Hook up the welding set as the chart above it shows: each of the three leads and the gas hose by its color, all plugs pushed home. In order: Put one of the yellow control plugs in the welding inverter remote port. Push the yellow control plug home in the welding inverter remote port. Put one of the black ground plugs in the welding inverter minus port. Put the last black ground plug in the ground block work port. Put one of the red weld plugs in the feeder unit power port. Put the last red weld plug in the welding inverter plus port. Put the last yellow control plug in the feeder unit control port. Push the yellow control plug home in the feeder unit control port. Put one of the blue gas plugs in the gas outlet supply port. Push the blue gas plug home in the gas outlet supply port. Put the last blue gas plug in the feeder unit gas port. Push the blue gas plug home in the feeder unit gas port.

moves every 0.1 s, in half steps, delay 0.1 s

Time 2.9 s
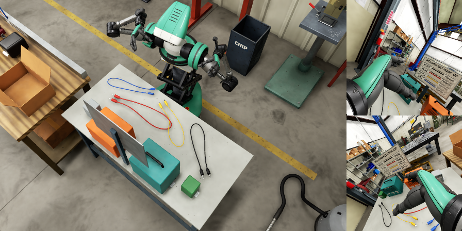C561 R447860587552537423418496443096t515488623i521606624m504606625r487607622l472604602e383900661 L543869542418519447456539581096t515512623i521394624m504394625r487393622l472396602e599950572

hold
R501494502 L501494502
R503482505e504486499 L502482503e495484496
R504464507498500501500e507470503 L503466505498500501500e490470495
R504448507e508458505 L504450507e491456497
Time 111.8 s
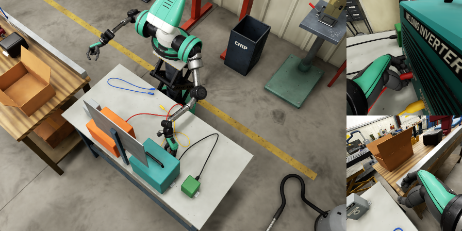C561 R343935622486557419401500516032t515523625i524570625m506571625r490540566l479539560e415930729 L482969439462584460422495563017t510470624i525440625m506435626r490457556l478458551e537932539

Lt501506500i500494500m500495500r500501501l500501501
Lt503508500i500490500m500493500r500501502
Lt503506501i499489501m500495500r500501505l501502505
Lt503502501i499495501m500499500r500501504l501501504
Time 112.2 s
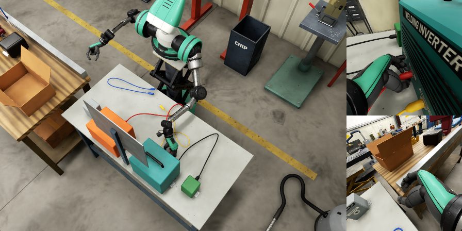C561 R343935622486557419401500516032t515523625i524570625m506571626r490540566l479539560e415930729 L482969440462584460422495563031t512476624i525432625m506429626r490458557l478459552e537932539

Li499500501r500501506l501501506
Li499502500r500501505
Lt501500500r500501504l500501503
Lr500500502
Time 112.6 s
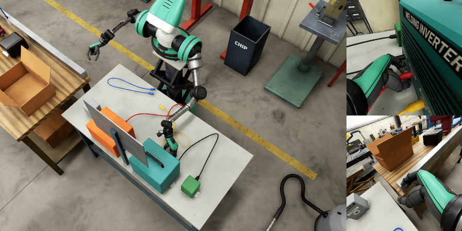C561 R343935622487557419401500516032t515523625i524570625m506571625r490540566l479539560e415930729 L482969440462584460422495563032t514477625i524430625m506429626r490460564l479461558e537932539

Lr500500501l500500501
L501498502r500500501
L504486505
L508472506
L512460511e526486496
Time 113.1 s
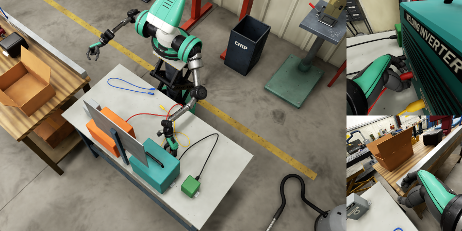C561 R343935622487557419401500516032t515523625i524570625m506571625r490540566l479539560e415930729 L482967440462584460422495563032t515477625i524430625m506429626r490460566l478461559e538931539

L517452517
L530448532
L540450547500504500500m501501500
L538460557500516497500
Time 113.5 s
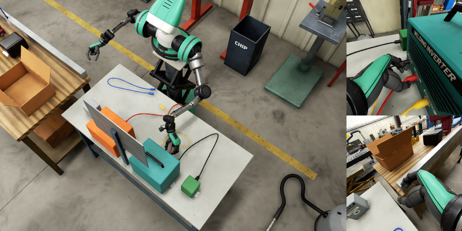C561 R343935621487557419401500516032t515523625i524570625m506571625r490540566l479539560e415930729 L487958445462584460422495563032t515477625i524430625m506429626r490460566l478461559e545929539

L530472559499530493500t500499500i500501500
L519484552498538491500
L511490546498538491500
L506494540499538493500
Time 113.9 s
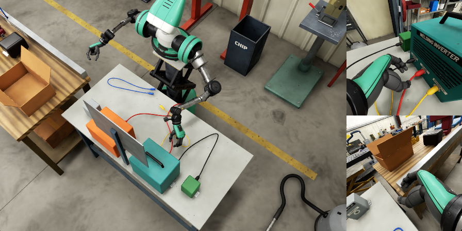C561 R343935622487557419401500516032t515523625i524570625m506571625r490540566l479539560e415930729 L492953456459585467436499577031t515476625i524431625m507430626r490460566l478461559e562924543

L501496538498540491500m500501500e556442515
L502496536499540490500e551432514
L502494536499538490500t500499500
L503496537498538491500
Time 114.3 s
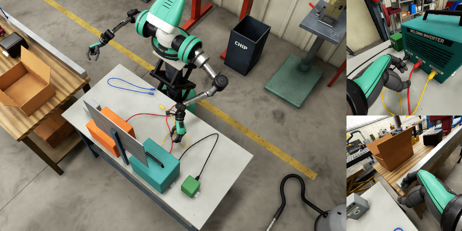C561 R343935622487557419401500516032t515523625i524570625m506571625r490540566l479539560e415930729 L493952464457587477459504591030t515476625i524431625m507431625r490460566l478461559e574913547

L501496538498538491500i500501500
L499496538499540493500
L500498540499540493500m500501500
L501500541498538491500
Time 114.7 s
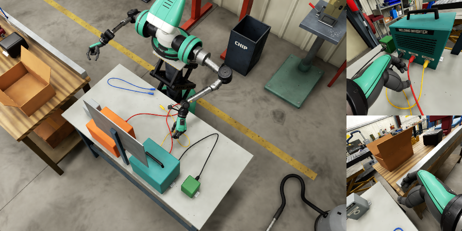C561 R343935622487557419401500516032t515523625i524570625m506571625r490540566l479539560e415930729 L493952473457589488486507599029t515475625i524432625m507431625r490460566l478461559e580893549

L504500544498538491500
L504502547498538491500
L503504550498538491500t500499500i500501500
L502508554498538491500
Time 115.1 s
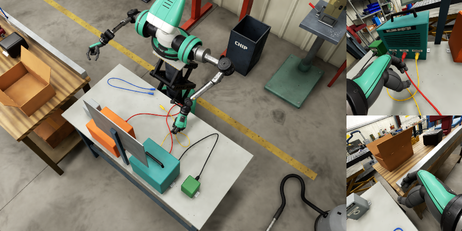C561 R343935622486557419401500516032t515523625i524570625m506571625r490540566l479539560e415930729 L493952483461592497513509599028t515475625i524432625m507432625r490460566l478461559e579875552

L503510558501538492500
L504512563499538490500
L502516567498538491500
L502520572498538491500
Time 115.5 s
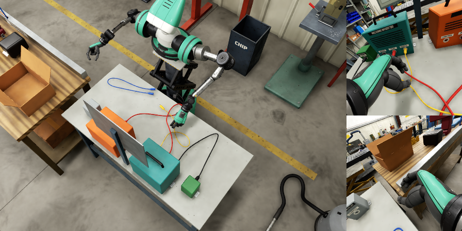C561 R343935622486557419401500516032t515523625i524570625m506571625r490540566l479539560e415930729 L494954495467594506539508592027t515474625i523433625m507432625r490460566l478461559e577864555

L503524580499538493500
L503530590499538490500
L503532592498536491500
L502532588499532493500
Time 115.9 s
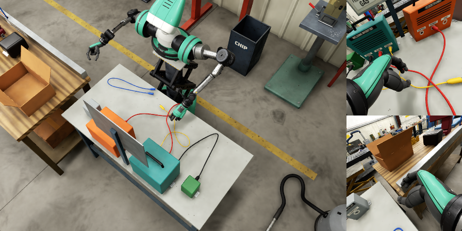C561 R343935622487557419401500516032t515523625i524570625m506571626r490540566l479539560e415930729 L494960512475596512563506578027t515474625i523433625m507432625r490460566l478461559e576860557

L503530577500528494500
L503522556500520494500
L502514536500512497500
L500506516
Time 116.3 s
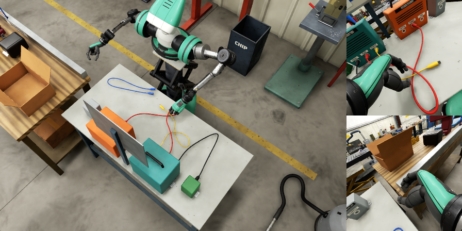C561 R343935622487557419401500516032t515523625i524570625m506571625r490540566l479539560e415930729 L495965526481597515575505566027t515474625i523433625m507432625r490460566l478461559e578861559

L500502506
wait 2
B500496500
B499487500
B498474501
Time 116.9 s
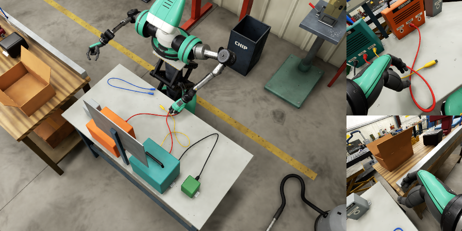C561 R343935622486557419401500516032t515523625i524570625m506571625r490540566l479539560e414930729 L495966528481597516576504565027t515474625i523433625m507432625r490460566l478461559e579862559

B498466501
B498465501
B498472500
B498484500
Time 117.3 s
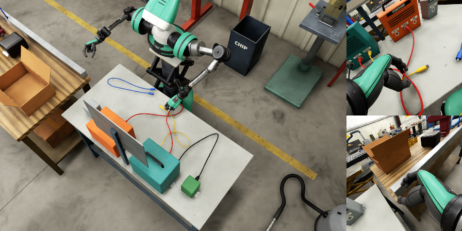C561 R334935630487557419401500516032t515523625i524570625m506571625r490540566l479539560e405930737 L486965537481597515576504565027t515474625i523433625m507432625r490460566l478461559e570861568

hold
hold
hold
hold
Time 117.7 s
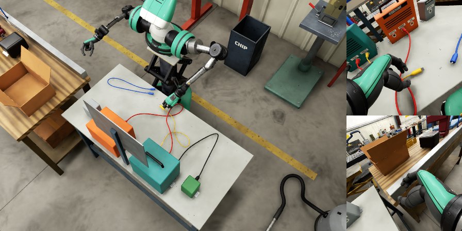C561 R332935632487557419401500516032t515523625i524570625m506571625r490540566l479539560e403930740 L484966539481597516576504565027t515474625i523433625m507432625r490460566l478461559e567862570

hold
hold
hold
hold
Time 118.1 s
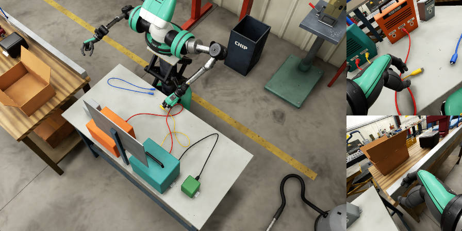C561 R331935633487557419401500516032t515523625i524570625m506571625r490540566l479539560e403930740 L483965539481597515576504565027t515474625i523433625m507432625r490460566l478461559e567862571

hold
hold
L472518511499500498500
L449540517497500497500
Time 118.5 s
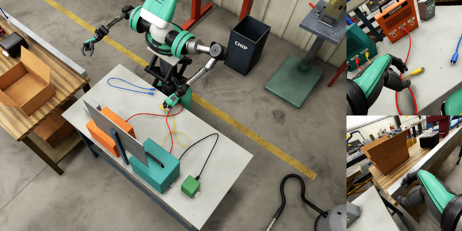C561 R332935633487557419401500516032t515523625i524570625m506571625r490540566l479539560e403930740 L483965539481597516576504565027t515474625i523433625m507432625r490460566l478461559e567862570

L448556516497500497500
L467556507
L483550504
L493538504
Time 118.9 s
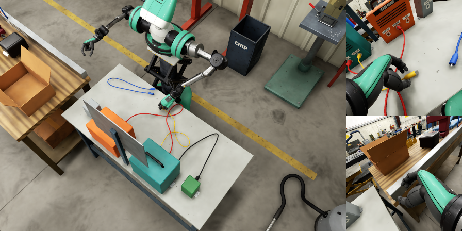C561 R331935633487557419401500516032t515523625i524570625m506571625r490540566l479539560e403930740 L475975541483597514576504565027t515474625i523433625m507432625r490460566l478461559e569879564

L497522503
hold
hold
Lt500499499
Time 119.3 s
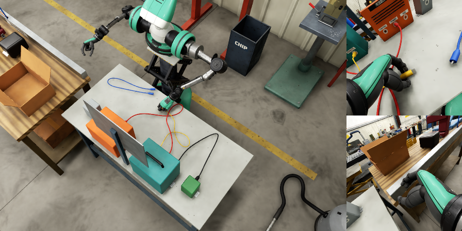C561 R331935633487557419401500516032t515523625i524570625m506571625r490540566l479539560e403930740 L474980542483598514576504565027t515474625i523433625m507432625r490460566l478461559e569886562

hold
L502504499
L502506499
Lm499500500
hold
Lt500492499i500504499m499504499r500500499l501500499
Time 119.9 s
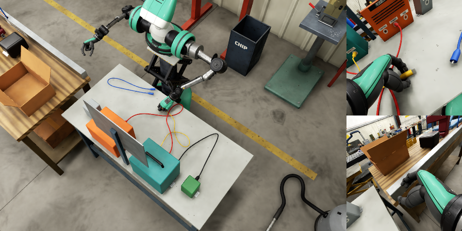C561 R331935633487557419401500516032t515523625i524570625m506571625r490540566l479539560e403930740 L474980542483598514576504565026t515473624i523433625m506433625r490460566l478461559e570886562

Lt502479494i499511497m500510497r500500497l501500497
L500506500t504466486i498517494m499517493
Lt504467483i498518493m499517492r500500497l501500497
Lt504468484i497519493m499518492r500500497l501500498
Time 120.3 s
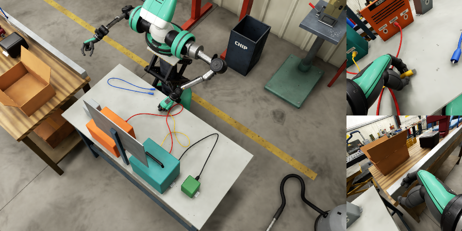C561 R331935633487557419401500516032t515523625i524570625m506571625r490540566l479539560e403930740 L473981542483598514576504565012t516464622i523437624m506437623r490460563l479461557e570887562

Ll500500498
Lr500500497l500500498
Ll500500498
Lr500499497l500499498
L501500502
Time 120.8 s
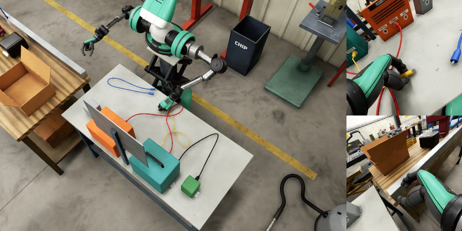C561 R331935633487557419401500516032t515523625i524570625m506571625r490540566l479539560e403930740 L473981542483598514576504565011t516464622i522438624m505438624r490460560l479461554e570887562

L499484498503494497500
L493462495504488499500t503468483r500499498l500499499
L487440490508480501500t502474488i499515495m500513495l500499498
L481432487513474500500t501479491i500513496m500510496
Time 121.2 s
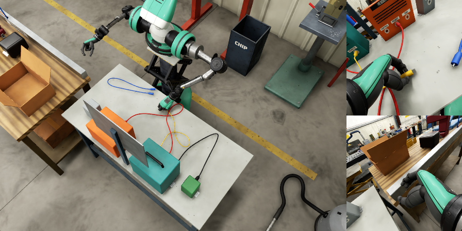C561 R331935633487557419401500516032t515523625i524570625m506571625r490540566l479539560e403930740 L473978541483597515573503568011t516464622i522438624m505438624r490459557l479460552e569884563

L479442484516468500500t501477490i499514495m500512495r499499499l500499499
L480458486517466501500t502473487i498516494m500514493r499498499
L479474484517464501500t502469485i498517493m500516492
L479480484518464500500t501476489i499514495m500513494
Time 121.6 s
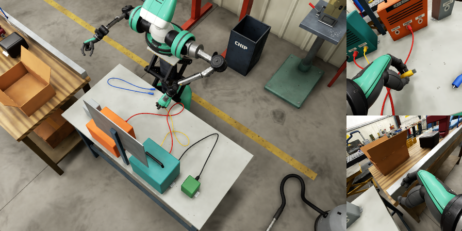C561 R331935633487557419401500516032t515523625i524570625m506571625r490540566l479539560e403930740 L469966539479596520558495582011t516464622i523438625m506438624r490458556l478458551e569882563

L480486486518464500500t501479491i498512496m500512495
L481488484517464498500
L481492484517462498500
L480492486516462500500
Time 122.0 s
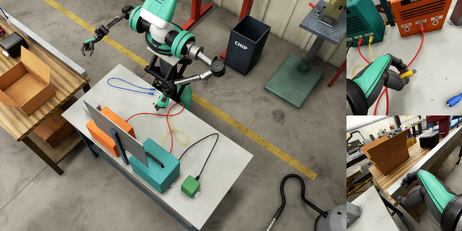C561 R331935633487557419401500516032t515523625i524570625m506571625r490540566l479539560e403930740 L465963535473593526535484592012t516464622i523438625m507438625r490457555l478458550e568893561

L480494486517464501500
L480496486517464501500t501477490i499513495m499513494
L480496486517464498500t501479491i499512495m499512494
L480498486517464498500
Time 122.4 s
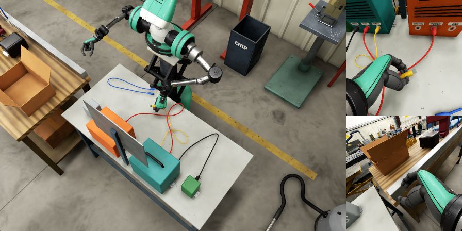C561 R331935633487557419401500516032t515523625i524570625m506571625r490540566l479539560e403930740 L460962532465589529510473596012t516465622i523438625m507438625r490457555l478458550e564908559

L481498487517464498500t502477490i498512496m499513494
L481500487517462501500t501478491i498511496m499512494
L480502486516462500500
L480504483517464498500
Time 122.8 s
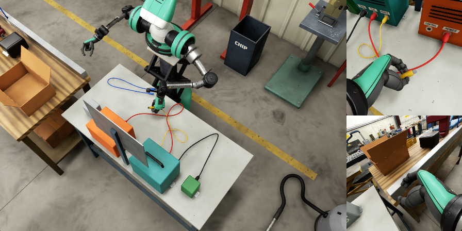C561 R331935633487557419401500516032t515523625i524570625m506571625r490540566l479539560e403930740 L456961530458586530486461591012t515465622i523438624m507438624r490457555l478458550e557919557

L476504481518464500500
L472508477517464501500
L467512468516464500500
L462514459517464498500
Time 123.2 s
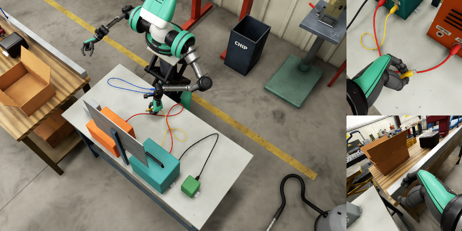C561 R331935633487557419401500516032t515523625i524570625m506571625r490540566l479539560e403930740 L451962525450582528463450579012t515465623i523438624m507438624r490457555l478458550e547927555

L452520447516464500500
L446526441516468500500t503474488i498513495m499514493
L448526442511474501500t504471486i498515494m498516492
L456522448508478501500t504467483i498517493m498518491
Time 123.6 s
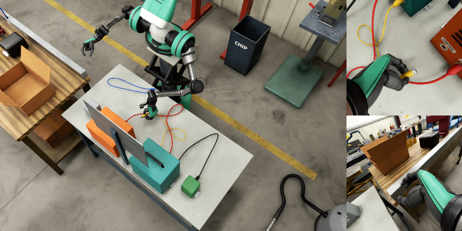C561 R331935633487557419401500516032t515523625i524570625m506571625r490540566l479539560e403930740 L442966515444579525446442561012t515465623i523438624m507438624r490457555l478458550e531933552

L470514462506486500500
L482508476503492500500t504466483i498520493m500520491
hold
L497502497t503472487i497516494m501516492
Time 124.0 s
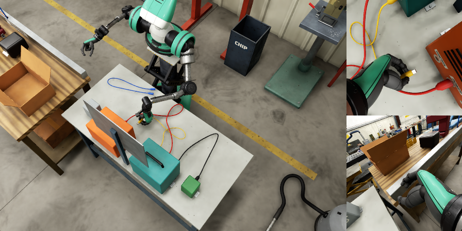C561 R331935633487557419401500516032t515523625i524570625m506571625r490540566l479539560e403930740 L435970507441578523440439552011t515465623i524439624m504439624r490457555l478458550e520933551

L500500500t502476490i496512495m502513493
Lt502477491i497511496m502512494
Lt502478491i498511496
L497498497500498500500
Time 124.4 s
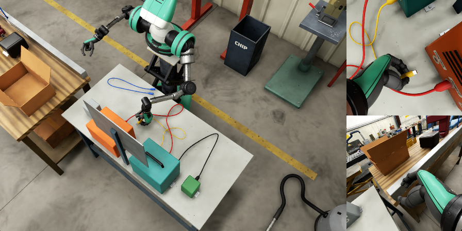C561 R331935633487557419401500516032t515523625i524570625m506571625r490540566l479539560e403930740 L434970506441578523440439552011t515465623i524440625m505438625r490457555l478458550e520933551

L486494480503490495500
L473492462506484492500t502476490i497512495m500514493
L464492455505486493500t502473489i497513495m500515493
L462498456
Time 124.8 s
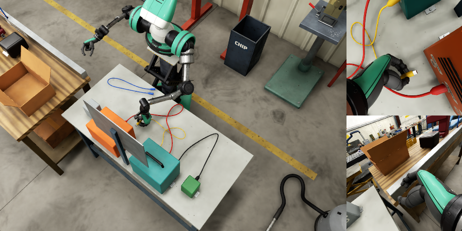C561 R332935633487557419401500516032t515523625i524570625m506571625r490540566l479539560e403930740 L432969503442579521435440547012t516466623i524440625m506438625r490457555l478458550e514932550

L467498462t503469486i498515494m498516492
L475498471t504466483i498517493m498518491
L485498479t505465481i497518492m499519490
L488500486t505465482
